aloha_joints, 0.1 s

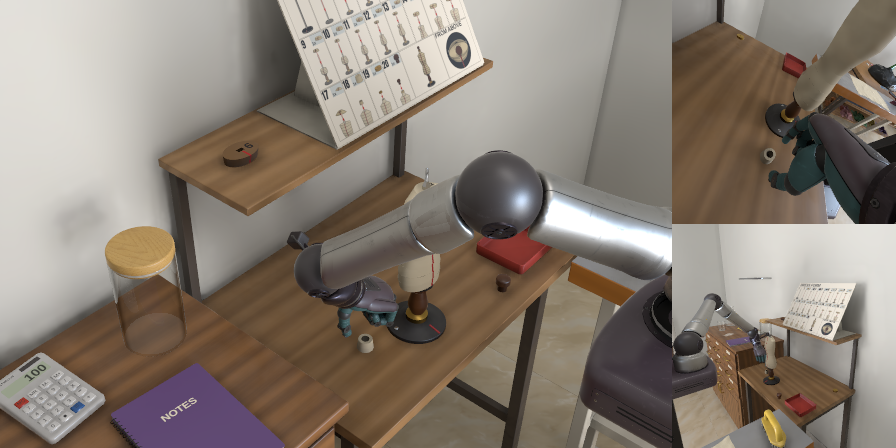R joints -52 64 -32 79 -3 63 139, 529 165 72, 14 -4 -99, -23 -97 0, 30, tips 15 16 124, 15 78 126, 7 44 74, -10 40 66, -21 39 59. Torso joints 664. Base. Camera -146 976 1070, 54 -59 -60, -74 -67 0
[-0.913, 1.123, -0.557, 1.386, -0.046, 1.100, 2.423, 0.32, 0.015, 0.016, 0.124, 0.015, 0.078, 0.126, 0.007, 0.044, 0.074, -0.010, 0.040, 0.066, -0.021, 0.039, 0.059, 0.664, 0.000, 0.000, 0.000]

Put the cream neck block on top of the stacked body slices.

[-0.903, 1.152, -0.546, 1.369, -0.058, 1.065, 2.397, 0.32, 0.015, 0.016, 0.124, 0.015, 0.079, 0.126, 0.007, 0.044, 0.073, -0.010, 0.040, 0.066, -0.021, 0.039, 0.059, 0.664, 0.000, 0.000, 0.000]
